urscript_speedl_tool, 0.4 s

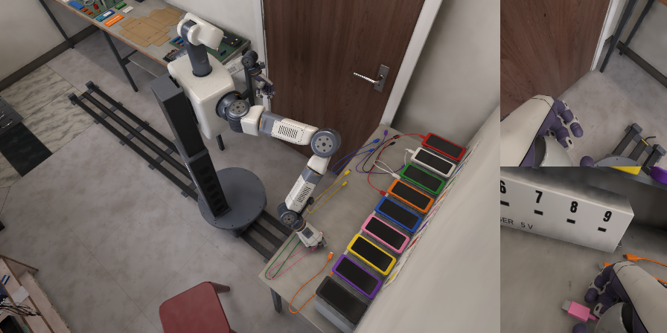R 156 1328 483, 29 93 22, 60 0 -80, 16, tips 17 25 106, 17 69 107, 6 44 74, -10 40 66, -21 39 60. L -49 1238 1228, -17 74 -65, -83 -46 -31, 14, tips 17 -26 106, 17 -67 108, 7 -43 74, -10 -40 66, -21 -39 60. Base. Camera 2104, -9 84 54, 99 10 0

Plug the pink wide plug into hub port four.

speedl(in_tool([0.000, 0.000, 0.000, 0.00, 0.00, 0.00]), a=5) # right
rq_move(235) # right
set_thumb([0.002, 0.012, 0.001]) # right
set_index([0.005, -0.021, 0.000]) # right
set_middle([0.000, 0.000, 0.000]) # right
set_ring([0.000, 0.000, 0.000]) # right
set_little([0.000, 0.000, 0.000]) # right
speedl(in_tool([0.000, 0.000, 0.000, 0.00, 0.00, 0.00]), a=5) # left
rq_move(216) # left
set_thumb([0.000, 0.000, 0.000]) # left
set_index([0.000, 0.000, 0.000]) # left
set_middle([0.000, 0.000, 0.000]) # left
set_ring([0.000, 0.000, 0.000]) # left
set_little([0.000, 0.000, 0.000]) # left
set_base([0.000, 0.000, 0.000])
